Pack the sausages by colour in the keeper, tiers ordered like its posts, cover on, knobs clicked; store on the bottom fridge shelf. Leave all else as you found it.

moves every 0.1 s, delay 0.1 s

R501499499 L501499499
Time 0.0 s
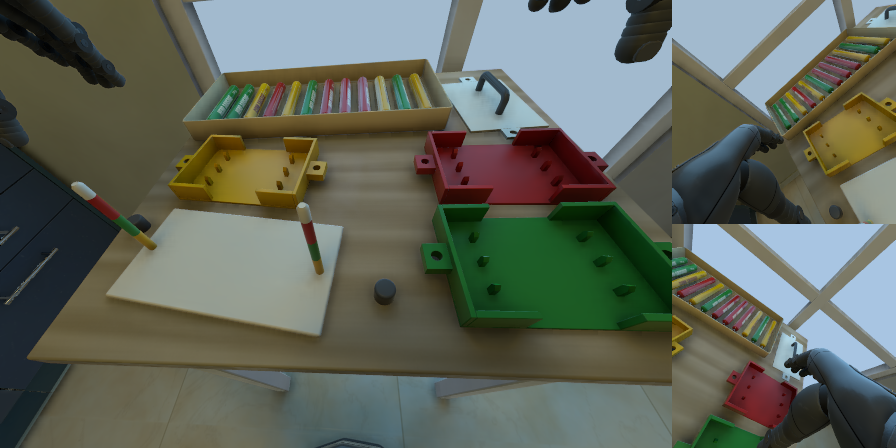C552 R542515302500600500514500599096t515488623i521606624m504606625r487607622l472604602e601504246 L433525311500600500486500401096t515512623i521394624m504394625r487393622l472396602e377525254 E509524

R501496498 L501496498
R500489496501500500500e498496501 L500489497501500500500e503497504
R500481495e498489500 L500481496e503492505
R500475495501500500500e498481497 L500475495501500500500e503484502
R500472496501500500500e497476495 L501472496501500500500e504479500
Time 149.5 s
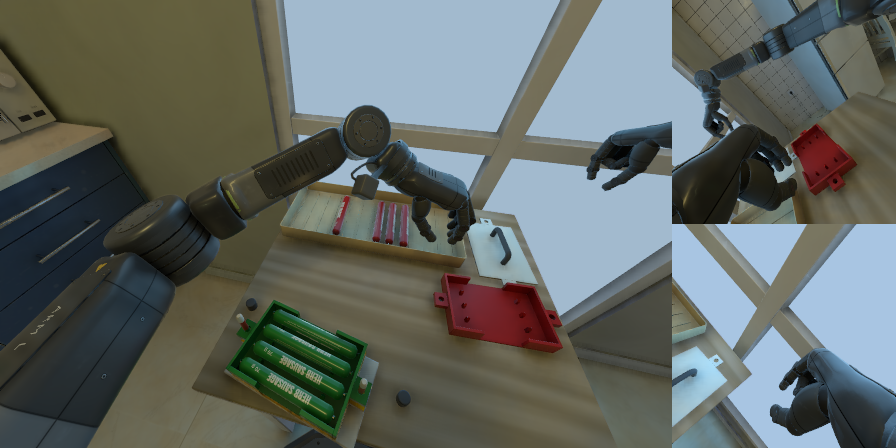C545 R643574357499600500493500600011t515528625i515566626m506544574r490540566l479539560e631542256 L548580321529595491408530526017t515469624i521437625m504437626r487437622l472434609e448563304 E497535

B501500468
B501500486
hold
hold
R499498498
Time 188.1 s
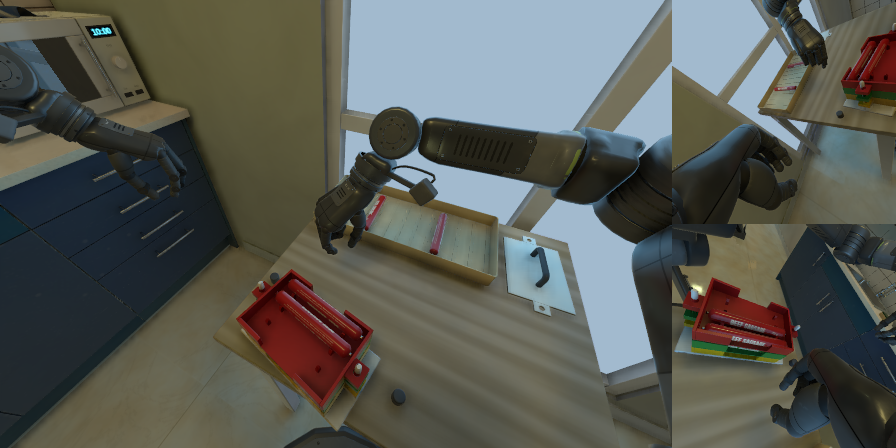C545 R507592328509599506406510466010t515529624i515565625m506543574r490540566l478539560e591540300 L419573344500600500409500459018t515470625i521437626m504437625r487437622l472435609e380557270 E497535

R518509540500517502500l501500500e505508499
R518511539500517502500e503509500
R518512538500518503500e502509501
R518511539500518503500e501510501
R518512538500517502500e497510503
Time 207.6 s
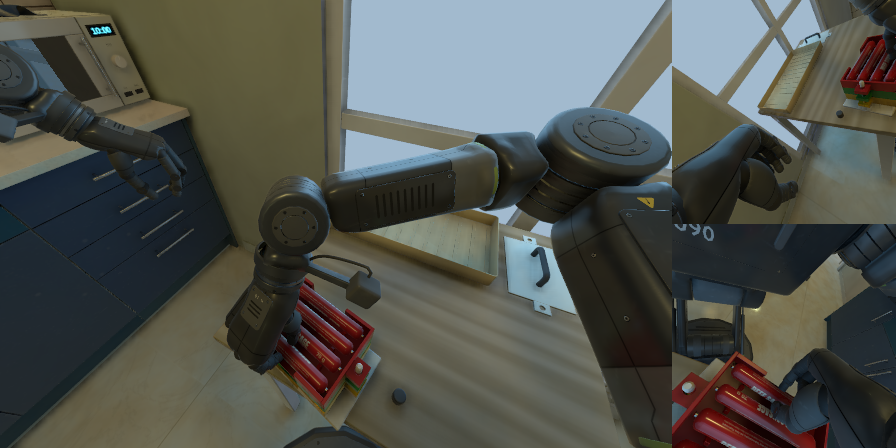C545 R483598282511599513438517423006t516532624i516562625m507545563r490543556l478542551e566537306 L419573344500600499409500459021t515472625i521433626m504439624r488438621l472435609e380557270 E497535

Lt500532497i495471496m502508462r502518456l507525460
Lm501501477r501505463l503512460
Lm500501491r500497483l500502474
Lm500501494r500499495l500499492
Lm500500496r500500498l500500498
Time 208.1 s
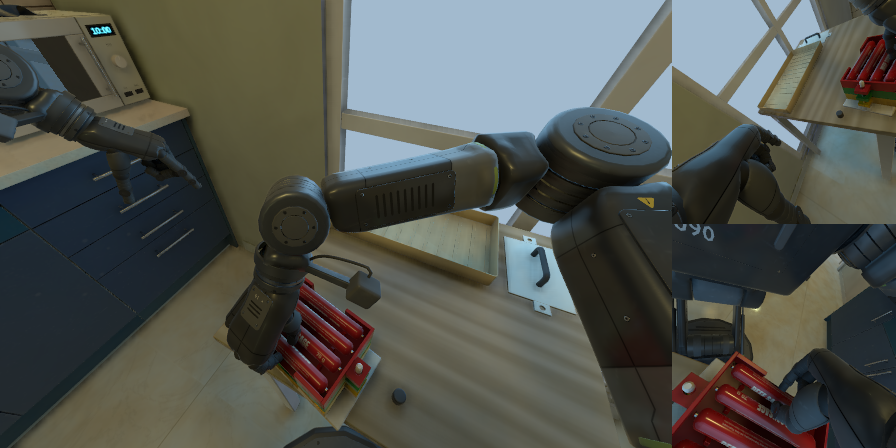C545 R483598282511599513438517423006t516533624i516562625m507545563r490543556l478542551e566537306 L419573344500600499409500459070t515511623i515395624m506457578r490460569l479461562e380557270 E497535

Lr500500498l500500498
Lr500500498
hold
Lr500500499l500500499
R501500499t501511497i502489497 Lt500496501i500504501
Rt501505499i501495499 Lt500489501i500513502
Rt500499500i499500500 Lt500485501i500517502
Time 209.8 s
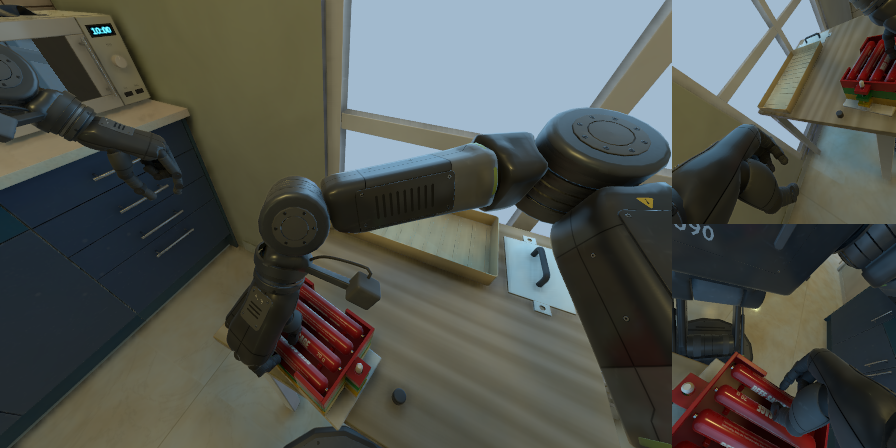C545 R483598282511599513438517423009t516531623i515565625m506545563r490543556l478542551e566537306 L419573344500600499409500459015t515474624i515433626m506457574r490460566l478461560e381557270 E497535

Lt500498499i500503499
Rt500494502 Lt501489497i501509497m500500498r500499498l501499498
R502499500 Lt500498500i499500500m500499500r500499500l501500500
Rt500493502 Lt500498500i500502500
R503494501e501493498 Lt499506502i499494502m500500501r500500501l500500501
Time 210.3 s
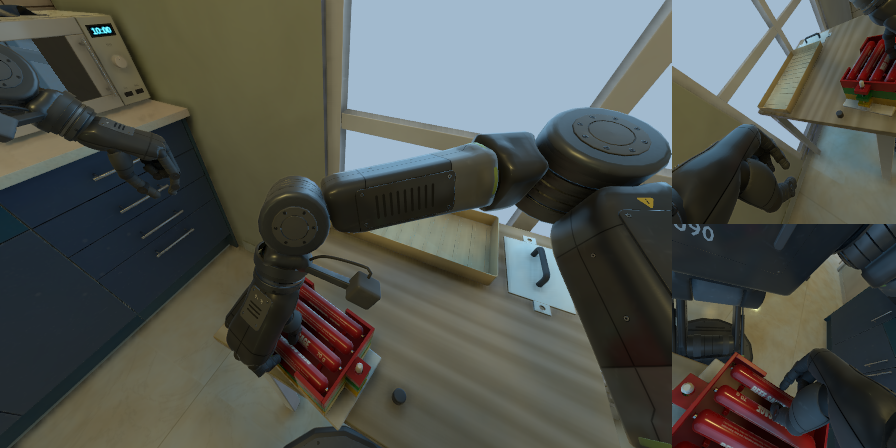C545 R483598282511599513438517423009t516531624i515565625m507545563r490543556l478542551e567537306 L420573344500600499409500459006t516469623i516439624m506456573r490460566l479461559e381557270 E497535

R506487502500501500500e505491497 Lt500502501
R515482505500504500500t500493501e516491495 Lt500502501
R527482508500507501500t500497500m500500502r500499501l500499501e533495493
R539486512500510502500t500502499m500499506r500497503e546497488
R547492515499513502500i500501501m500499507r500498506l501498505e555501483
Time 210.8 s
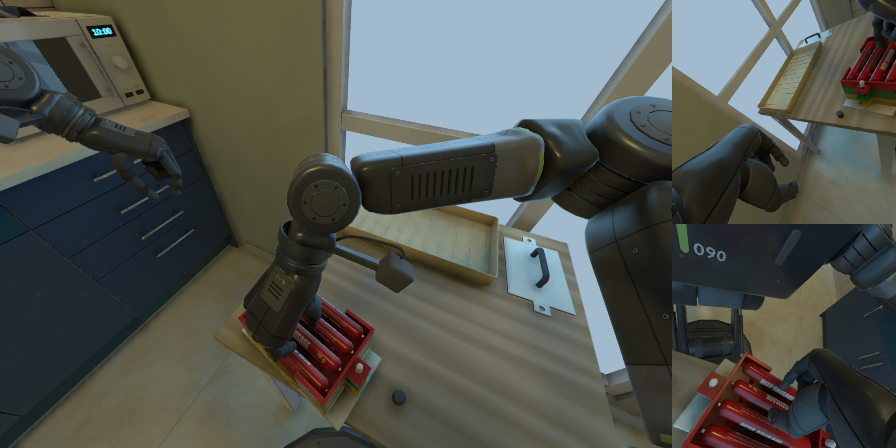C545 R492591285511599512432516428016t516524625i515565625m507544564r490542557l478541551e575533304 L420573344500600499409500459012t515472625i515435626m506456574r490460566l479461560e381557270 E497535

R551494516499514502500m500500504l501499503
R553496516499514501500t499501500m500500502l501499506
R553494517500514501500m500500502r500500502e554507468
R551495517500514501500r500500502l500499504e550508465
R552495517500514501500m500500502r500500502l500500502e545511463
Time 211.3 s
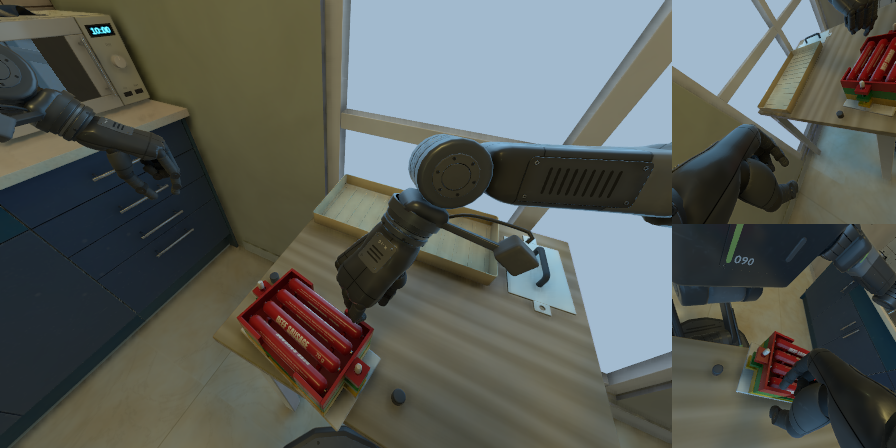C545 R519588294510599508415512449013t515527624i515567626m507543570r490540563l479539558e605536290 L419573344500600499409500459012t515472625i515435626m506456574r490460566l479461560e380557270 E497535

R552496517500514501500m500500502r500500502e541513461
R552496517500514502500m500500502r500500502e536513460
R552496517499514502500m500500502e529513462
R551499517499514501500e524514465
R550503517500514501500e519513467
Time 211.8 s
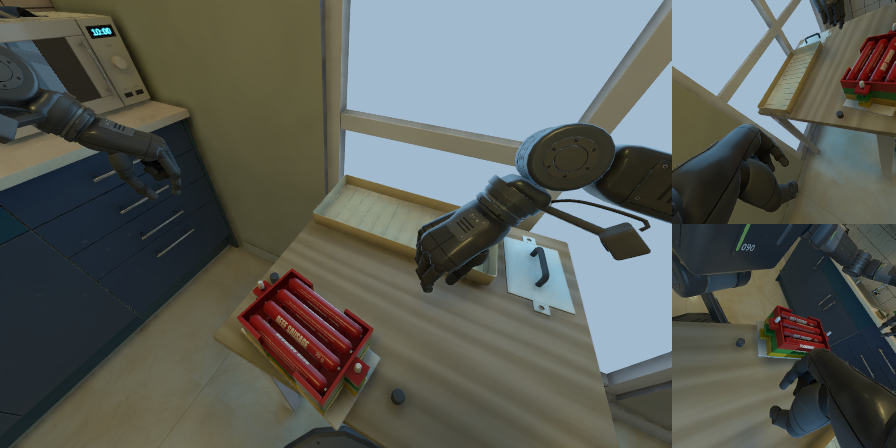C545 R544587303508600505405509471013t515527624i515567626m507543573r490540566l478539560e627543269 L419573344500600499409500459012t515472625i515435626m506456574r490460566l479461560e380557270 E497535

R550507517500514501500
R551510517500514501500
R550512516500514501500
R550512517500514501500
R550512517500514501500
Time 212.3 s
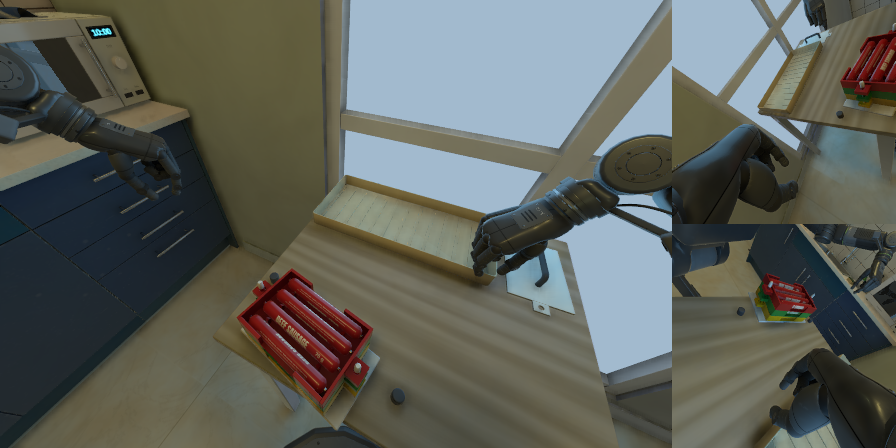C545 R575592313505600502400505500013t515527624i515567626m507543574r490540566l478539560e635551252 L419573344500600499409500459012t515472625i515435626m506456574r490460566l479461560e380557270 E497535

R549512516500513501500
R549512516500513501500
R550512517500514502500
R549511516500514502500
R548511516500514501500
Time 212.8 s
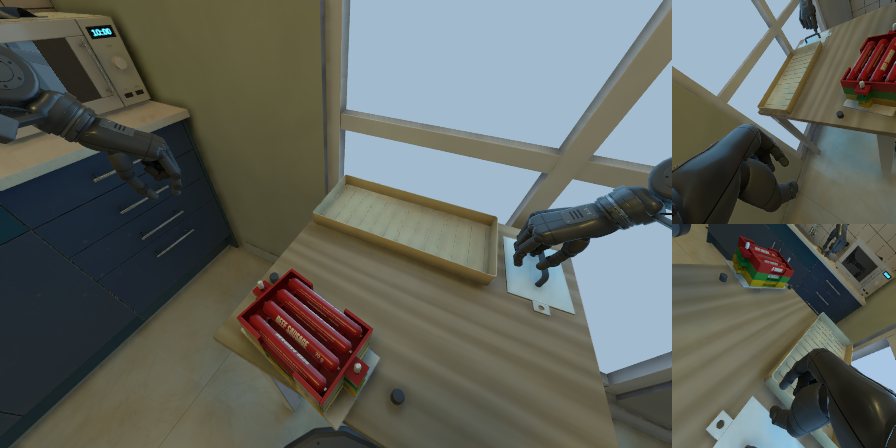C545 R602600322501600500403501526013t515527624i515567626m507543574r490540566l478539560e637555244 L419573344500600499409500459012t515472625i515435626m506456574r490460566l479461560e380557270 E497535

R541510513500512501500
R530507510500508500500
R517503506500505500500
R505500501
hold
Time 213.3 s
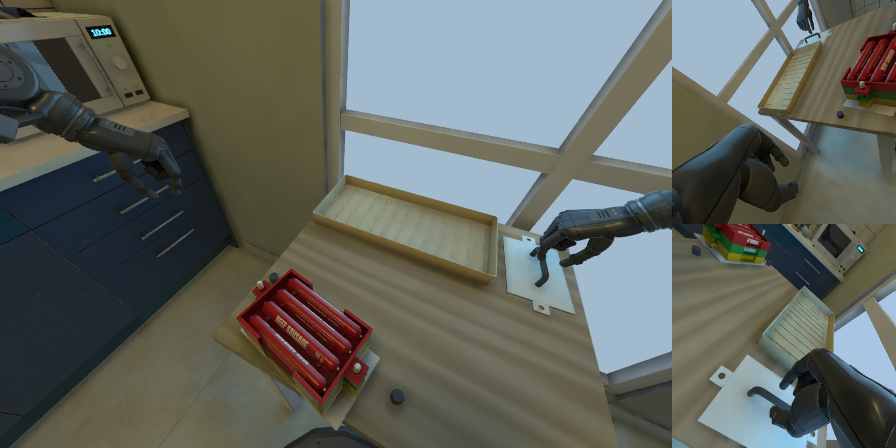C545 R619604328499600499409500541013t515527624i515567626m507543574r490540566l478539560e637556245 L419573344500600499409500459012t515472625i515435626m506456574r490460566l479461560e380557270 E497535

R499498499
hold
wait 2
R498498499 L498499499
R497498499
hold
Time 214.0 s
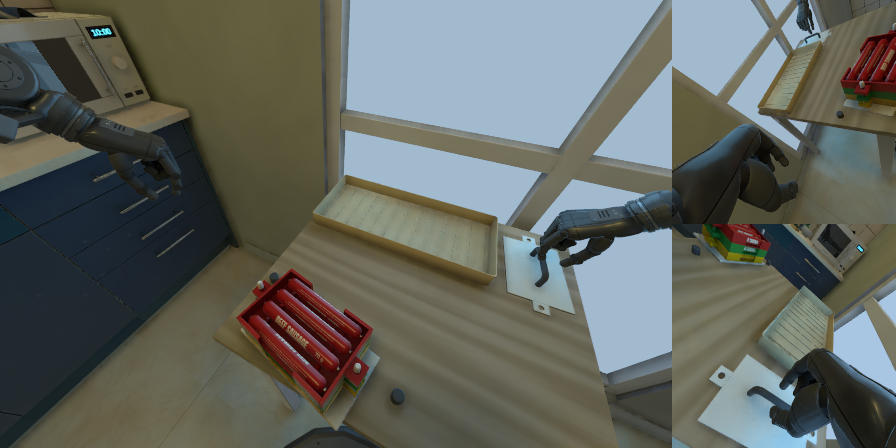C545 R619604328500600499409500541013t515527624i515567626m507543574r490540566l478539560e637556245 L419573344500600499409500459012t515472625i515435626m506456574r490460566l479461560e380557270 E497535

hold
R501499503
R502499506
R502498508
R502498507
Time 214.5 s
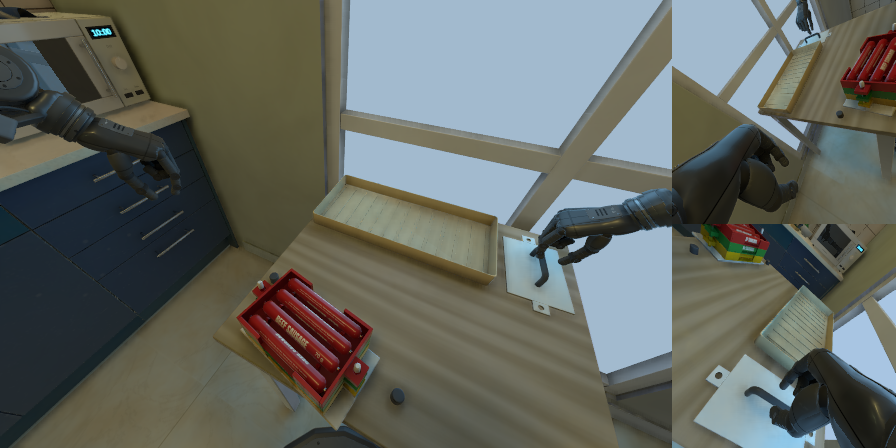C545 R619604330500600499409500541013t515527624i515567626m507543574r490540566l478539560e636555247 L419573344500600499409500459012t515472625i515435626m506456574r490460566l479461560e380557270 E497535

R501498504
hold
hold
R500502499501500499500
R500506499
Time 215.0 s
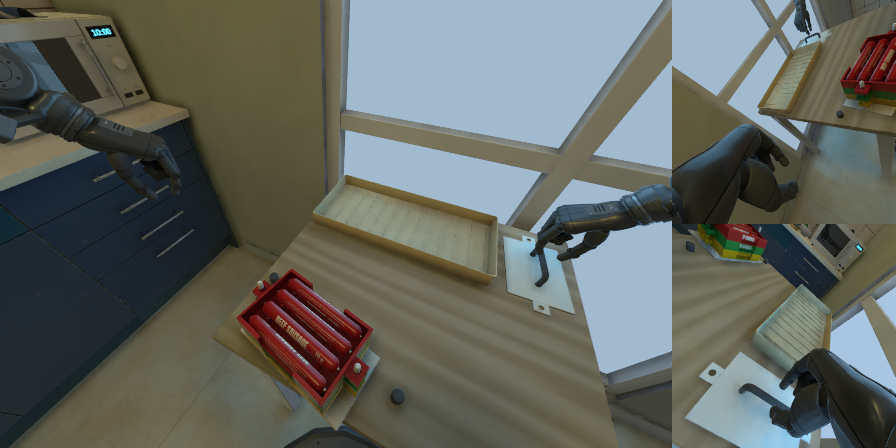C545 R619604332500600499409500541013t515527624i515567626m507543574r490540566l478539560e636555249 L419573344500600499409500459012t515472625i515435626m506456574r490460566l479461560e380557270 E497535

R500510499
R500511499
R500510499
R499507499
R499504499
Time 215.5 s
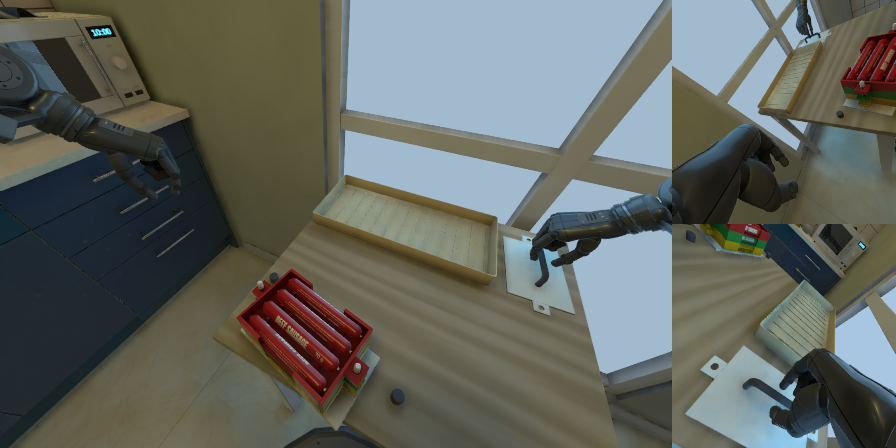C545 R620610332500600500409500541013t515527624i515567626m507543574r490540566l478539560e636556249 L419573344500600499409500459012t515472625i515435626m506456574r490460566l479461560e380557270 E497535

hold
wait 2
Rt500505500i500494500
hold
Ri500494500
Rt500504500i501494500
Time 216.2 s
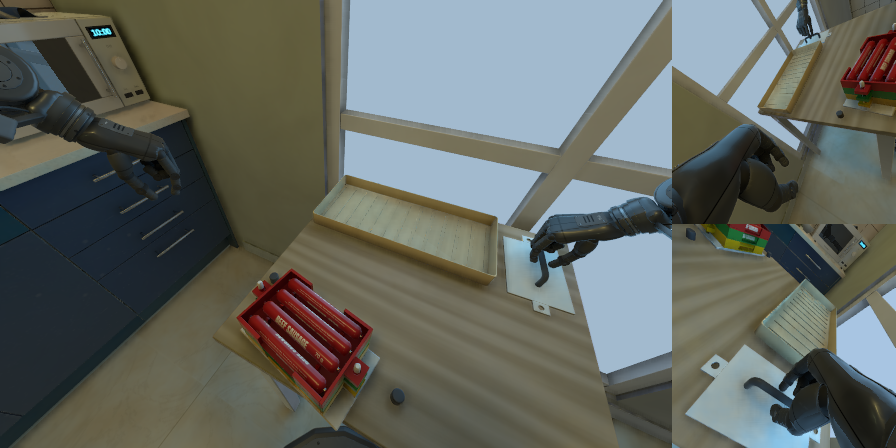C545 R620611332500600500409500541008t515530624i515563626m507543574r490540566l478539560e636556249 L419573344500600499409500459012t515472625i515435626m506456574r490460566l479461560e380557270 E497535

Rt500504500i501494500
Rt500504500i501493500
Rt500501500i500497499
Rt500506498i501493497r500500499l501500499
Rt501511496i502489495m500500497r500500497l501500497
